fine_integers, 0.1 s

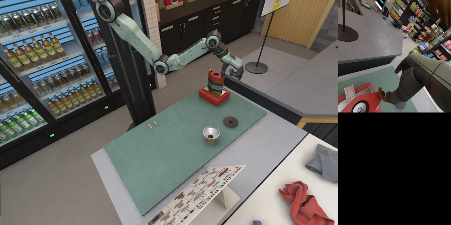R 420 587 1069, -1 0 -100, 55 84 0, 44, tips 18 15 149, 19 103 150, 8 52 90, -13 48 79. Base. Camera 1157 56 1685, -68 12 -72, 27 96 -10
41985,58675,106910,-8918,-30058,-11,4354,1827,1500,14886,1923,10301,15036,787,5227,8999,-1326,4819,7948,0,0,0

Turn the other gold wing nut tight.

41759,57502,106686,-10967,-29456,10,6863,2015,-1030,14482,1924,10296,15038,787,5257,8945,-1326,4821,7904,0,0,0
